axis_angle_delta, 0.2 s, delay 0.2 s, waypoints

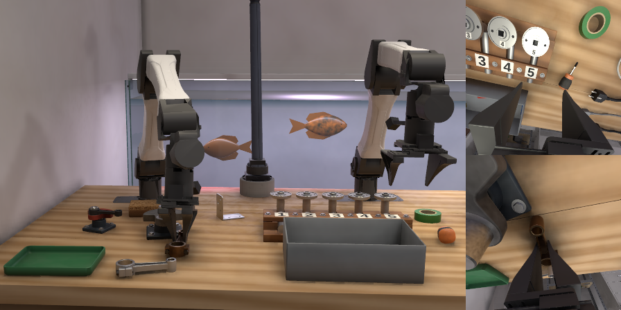R 462 -193 16, 27 -3 -96, 7 100 -1, 16. L 399 297 128, 0 -1 -100, 4 100 -1, 75. Camera 1541 -118 387, -98 3 -17, 3 100 0

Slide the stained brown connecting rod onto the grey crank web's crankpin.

right position: -3.0 -0.6 6.0; rotation: -0.67 -0.58 -0.47 0.4; gripper: 0.6
left position: 0.0 0.0 0.0
